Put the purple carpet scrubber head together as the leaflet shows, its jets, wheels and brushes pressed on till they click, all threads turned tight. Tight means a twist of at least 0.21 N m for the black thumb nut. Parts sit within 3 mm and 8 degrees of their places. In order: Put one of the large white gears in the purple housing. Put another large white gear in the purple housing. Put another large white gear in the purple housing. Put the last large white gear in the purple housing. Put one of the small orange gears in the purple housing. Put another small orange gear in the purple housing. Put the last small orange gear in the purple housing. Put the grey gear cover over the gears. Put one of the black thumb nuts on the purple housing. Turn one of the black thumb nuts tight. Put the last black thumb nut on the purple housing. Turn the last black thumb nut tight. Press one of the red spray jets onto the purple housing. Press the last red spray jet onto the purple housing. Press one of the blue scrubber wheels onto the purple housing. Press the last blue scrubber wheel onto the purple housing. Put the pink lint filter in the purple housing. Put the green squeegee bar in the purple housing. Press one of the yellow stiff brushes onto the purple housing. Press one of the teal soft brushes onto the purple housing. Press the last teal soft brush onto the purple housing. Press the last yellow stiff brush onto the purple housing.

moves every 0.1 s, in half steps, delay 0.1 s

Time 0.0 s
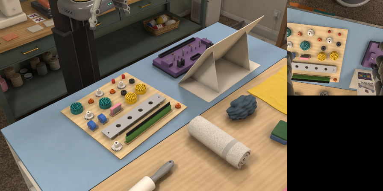C540 R456654567500600500566500575152t500408676i530590678m500590678r470590678e419550652

hold
Ri500503499r500503499
Ri500513494r500513494
Ri500520490r500520490
Ri500528483r500528483
Ri500522485r500522485
Ri500512491r500512491
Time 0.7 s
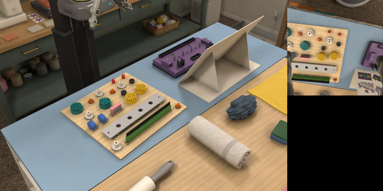C540 R456654567500600500566500575152t500407676i530615665m500590678r470615665e419550652

Ri500506495r500506495
Ri500503497r500503497
Rt500501500m500499500
R500496500t500509500m500491500
R500492500t500512500m500488500
R500492500t500511499m500489499
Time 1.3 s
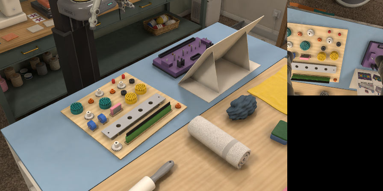C540 R456654567500600500566500575152t500410676i530621660m500587679r470621660e419550652

Rt500509499m500490499
Rt500507500m500489500
Rt500507500m500488500
Rt500507500m500488500
Rt500507500m500488500
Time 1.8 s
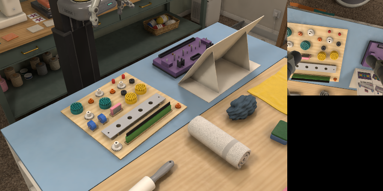C540 R456653567500600500566500575120t500425676i530621660m500568678r470621660e419550652

Rt500508500m500488500
Rt500508500m500488500
Rt500509500m500488500
R500502500t500509499m500488500
R498504501501500502500t500510499m500488500
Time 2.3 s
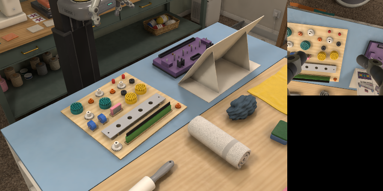C540 R456653567500600500566500575091t500435676i530621660m500550678r470621660e419550652

R497508502502500503500t500510500m500488500
R497512499500498504500t500510500m500488500
R496514500501498506500t500510500m500488500
R494516501503498508500t500512500m500494500
R494520501503498508500t500512500m500495500
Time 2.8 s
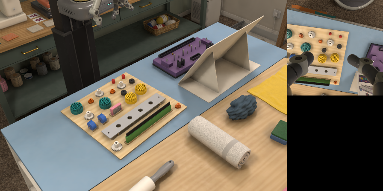C540 R455655567496600501565501576060t500449676i530621660m500532678r470621660e420551651

R492522503503498508500t500512500m500496500
R489526502502498511500t500512500
R489528502503496512500t500512500
R489530502504496514500t500502500m500495499
R488532503503496517500t500509497i500501499m500483494r500501499
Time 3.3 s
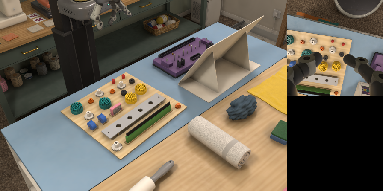C540 R452662568487599503563506578037t500465676i530621660m500526678r470621660e422552646

R486532504503494517500t500502500i500504497m500499500r500504497e526508481
R485534502503494517500t500510498i500502498m500492497r500502498e531510481
R485534502503494520500t500502501i500504496m500510503r500504496
R482536502501494521500
R479536501501492521500
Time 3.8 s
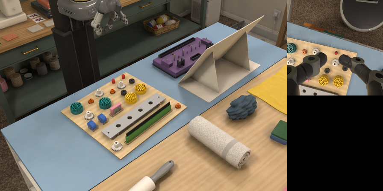C540 R448671568471595505557513581021t500474675i530623658m500517676r470623658e429555640

R479536501502490522500
R479536501501490525500e542518476
R481536500501488525500e547520480
R481534500500486526500
R479532497498486527500
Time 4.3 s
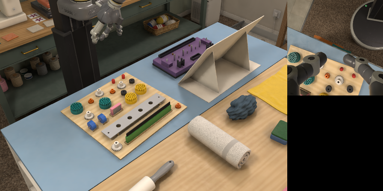C540 R442681568450587503545523586030t500472676i530625657m500526678r470625657e439559634

R478530495498486527500
R480530494499484529500e553530486
R483526492497482530500e557532490
R484524489496480531500e559534492
R484522486496478531500e558536495
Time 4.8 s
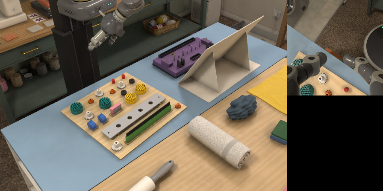C540 R436689566429570493524534591030t500472676i530625657m500526678r470625657e453567630

R488518484496476531500e558538499
R491514482493474530500e561540504
R497514480493472530500e564544508
R500514481495472529500e564548512
R502516485498472527500e565550521
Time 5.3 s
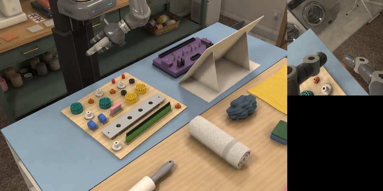C540 R432693561416547471492541591030t500472676i530625657m500526678r470625657e469578630

R502518492501474525500e565552528
R501518494503474524500e564552535
R501514494504476526500e563554541
R501508494504476526500e559558546
R504504491503476524500e553554552
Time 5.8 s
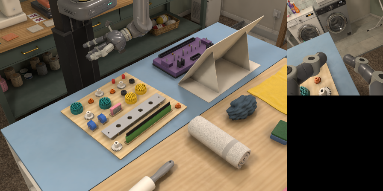C540 R433697558417526451460534585030t500472676i530625657m500526678r470625657e487592638

R505498492501478521500e549554559
R502498496497484511500e543550565
R499498498496490500500e536544569
R497496499492494491500e530538571
R503492498489496483500e523536571
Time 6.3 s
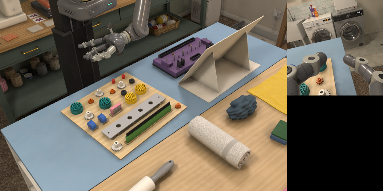C540 R433697555424515437442528577030t500472676i530625657m500526678r470625657e499606654

R511488495487494480500e519534575
R521482492486492478500e514536579
R527476486486490478500e510532581
R523476481496486482500e503522562
R507486474516482492500e498502532
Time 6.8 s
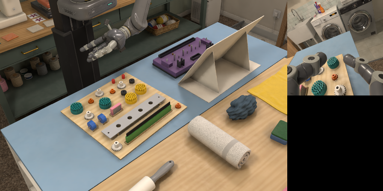C540 R438693553431520430445547568030t500472676i530625657m500526678r470625657e504616675

R488496472534478505500e494484499
R477504474541476512500e493474481
R473506479543474513500e491472475
R476504484541472512500e491470478
R479504489538470512500e490470476
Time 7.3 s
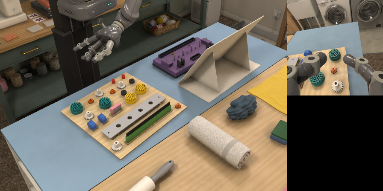C540 R435693546445540427430525567030t500472676i530625657m500526678r470625657e502612675

R480504494536468508500e490470476
R483502496533466508500e488472477
R487498498530464510500e486470478
R488500503529464508500e485470476
R488500507525462506500e484470475
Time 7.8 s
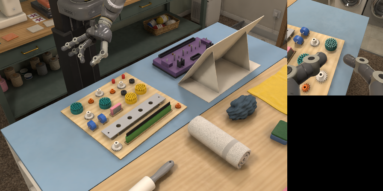C540 R431694544462558428411497545030t500472676i530625657m500526678r470625657e499604669

R487500510525460506500e483468468
R494500513524460504500e476458465
R519502512521466492500e472458470
R548502505514480477500e480468487
R563502503511494472500e488480500
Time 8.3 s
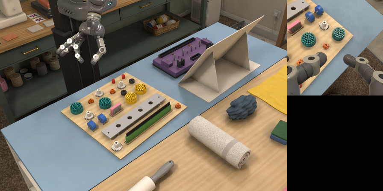C540 R431694547486573434401488508030t500472676i530625656m500526678r470625657e494595661

R566500504512502474500e493488507
R561500507513504475500e494490509
R553498509514506477500e494490506
R549498514515506479500e494492506
R547498515516506481500e494492506
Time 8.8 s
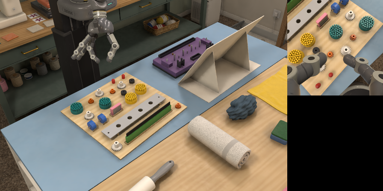C540 R448695550504582443401511509030t500472676i530625656m500526678r470625657e492592663

R544498517517508482500e494492506
R538496519518508484500e496492505
R534496521518508487500e496492505
R531496523517508489500e494492506
R528496523518508491500e493492504
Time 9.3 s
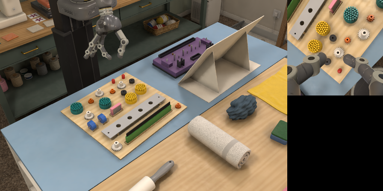C540 R460694555514589456405524520030t500472676i530625656m500526678r470625657e491590665

R524496523518510491500e493492504
R519494523517512494500e495494503
R517494523518510496500e498494504
R515494524517510497500e495494503
R512492523515512498500e494494506
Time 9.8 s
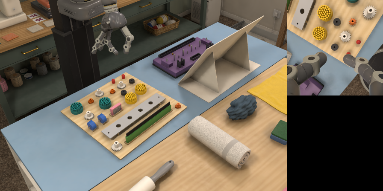C540 R466693563516594470409526533030t500472676i530625656m500526678r470625657e490588667

R509492522515512498500e495494503
R507492522516510499500e496494500
R504492521515510502500
R503492520513512502500
R500492519511512503500
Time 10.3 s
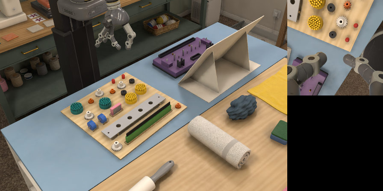C540 R468691569513597482414521547030t500472676i530625656m500526678r470625657e488587669

R499490517512510504500
R501490516512508504500
R500492514509510504500
R497492514508510505500
R497492514508508505500
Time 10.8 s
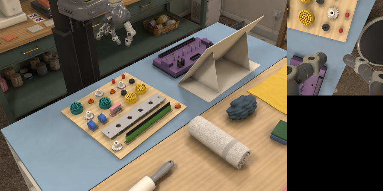C540 R468688574509599490419513558030t500472676i530625656m500526678r470625657e487586670

R496492512508508505500
R496492512508508505500
R495494510507508503500
R496494509505506504500
R497494507505506504500e496494500
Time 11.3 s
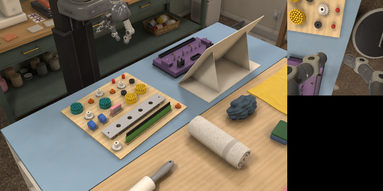C540 R467686578504600496424505565030t500472676i530625656m500526678r470625657e487585671

R497494507504504502500
R496496505504504502500
R498496504
R499496503501502502500
R499498503501502502500
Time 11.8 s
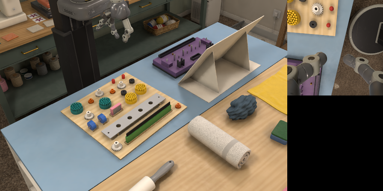C540 R466685580501600499427501568030t500472676i530625656m500526678r470625657e487585672

R498498501
hold
R500500500
hold
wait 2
B500500494
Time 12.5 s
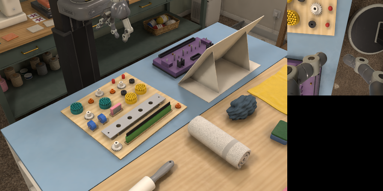C540 R466684580500600500427500569030t500472676i530625656m500526678r470625657e487585672

B500500481
B500500472
B500500475
B501500486
B509500485
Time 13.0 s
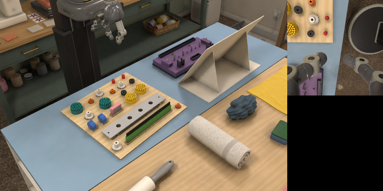C540 R459684575500600500432500574030t500472676i530625656m500526678r470625657e486585666

R500500500 B523499471
B534499455
B539498450
B537498451
R497498502500502500500 B529499463
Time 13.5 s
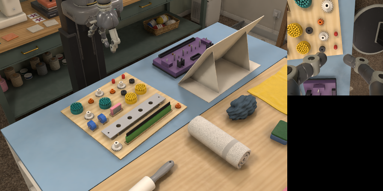C540 R455685559500600500442500581030t500472676i530625656m500526678r470625657e493585645

B515500481
R500498504500500500500
hold
hold
hold
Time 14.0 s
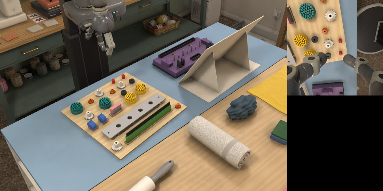C540 R451684550500600500448500586030t500472676i530625656m500526678r470625657e495585633

hold
hold
R517524501503506501500
R538550500504510502500
R546558502507512503500
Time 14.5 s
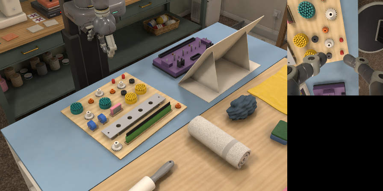C540 R454688550500600501451499587030t500472676i530625656m500526678r470625656e496586632

R543554504507514503500
R532544502505510504500
R524532501504506502500
R513516502
R503504501
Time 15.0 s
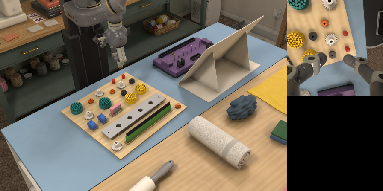C540 R463700551496600507459492591030t500472676i530625656m500526678r470625657e501593630

hold
hold
R502528499
R503554498e513532480
R502564496e517536478
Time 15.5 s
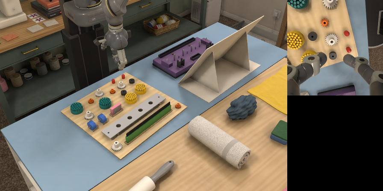C540 R464705551497600507459493591030t500472676i530625656m500526678r470625656e502594629

R503560498499500498500e512532478
R500548500e510526482
R500536500
R500520500
hold
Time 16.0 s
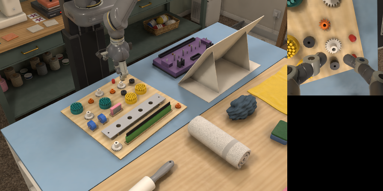C540 R464718550498600506459493591030t500472676i530625656m500526678r470625656e505603624

hold
R500498500
hold
hold
R502498499
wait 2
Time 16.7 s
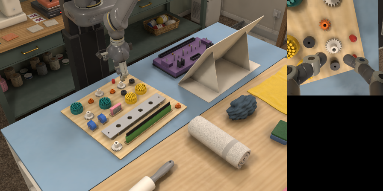C540 R464718550498600506459493591030t500472676i530625656m500526678r470625656e505603624

hold
R497520499
R496538500
R498542501
R500538500
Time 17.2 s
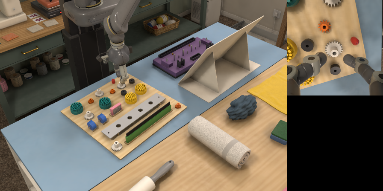C540 R464724550498600506459493591030t500472676i530625656m500526678r470625656e506605622

R500530500
R500522500
R500510500
hold
hold
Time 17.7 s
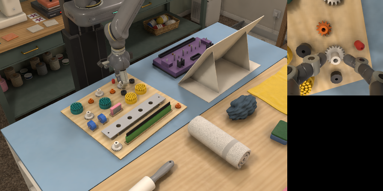C540 R464730550498600506459493591030t500472676i530625656m500526678r470625656e507609620

Rt500504500m500495500
hold
Rt500504500m500495500
Rt500504500m500495500
Rt500504500m500495500
Rt500504500m500495500
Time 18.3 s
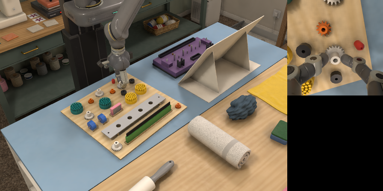C540 R464730550498600506459493591022t500476676i530625656m500521678r470625656e507609620

Rt500504500m500495500
Rt500501500m500498499
Rt500503498i500497503m500494497r500497503
Rt500506497i500493506m500490495r500493506
Rt500507497i500493506m500489495r500493506
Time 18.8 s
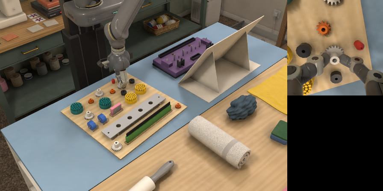C540 R464729550498600506459493591014t500479676i530624658m500516678r470624658e507609620

Ri500492506m500490496r500492506
Ri500492506r500492506
Ri500492506m500490497r500492506
Ri500492505r500492505
R500492500i500492505r500492505
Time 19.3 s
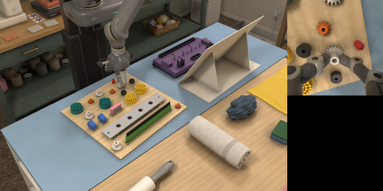C540 R464730550498600506459493591013t500479675i530612667m500516677r470612667e507609620

R500474500i500492505r500492505
R509462511i500492505r500492505e500482526
R526458526500502500500i500492504r500492504
R547464546501504502500
R563472560501504502500i500496502r500496502
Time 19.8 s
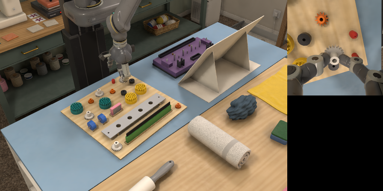C540 R468721554498600506460494592013t500479675i530599674m500516678r470599674e507605626

R573482568500504500500i500496502r500496502
R575486571500506500500e499480593
R575486571500506500500e495486590
R576486568500504500500e489484585
R577486567500504500500e483484579
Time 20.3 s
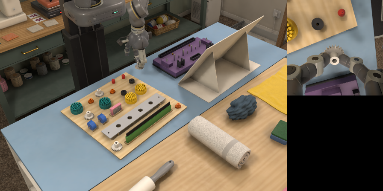C540 R488716574498600505465494593013t500479675i530595677m500516678r470595677e506598651

R576486566502506499500e482484573
R578486565502506499500e480488567
R581486562500506500500e480490562
R583486561500506500500e480492555
R584486559502506499500e482496547
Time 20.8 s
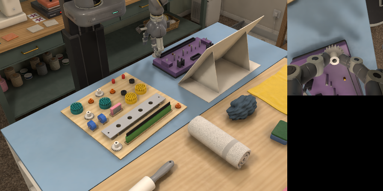C540 R510712592497600505470495595013t500479675i530595677m500516678r470595677e500594672

R586486555502506499500
R587486552499506498500
R588486551499506498500
R590486550500506500500
R591486547500506500500e503514517
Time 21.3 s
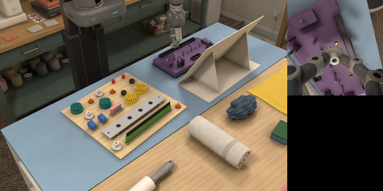C540 R534708608498600504477496597013t500479675i530595677m500516678r470595677e496594683

R592486546e506516513
R592488546501504497500e508516505
R591488544502506499500e512518500
R585494541500504500500
R572504536499502498500
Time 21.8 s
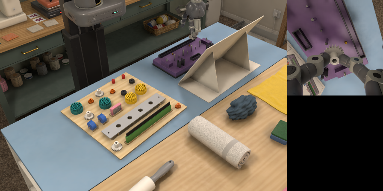C540 R559705621498600504482496598013t500479675i530595677m500516678r470595677e498599686

R546516525501502497500
R520526509
R502526499
R499512498
hold
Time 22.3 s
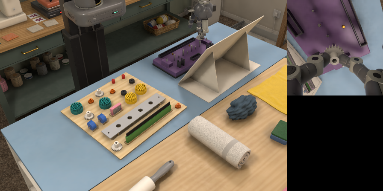C540 R568710625498600504483496598013t500479675i530595677m500516678r470595677e502604685

hold
R499500498
hold
R497500499
R497500499
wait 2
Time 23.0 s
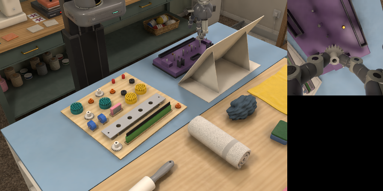C540 R567710625499600504483496598013t500479675i530595677m500516678r470595677e501604685

R501508497503500501500
R500516496504500500500
R499518498
R498516501
R498516501
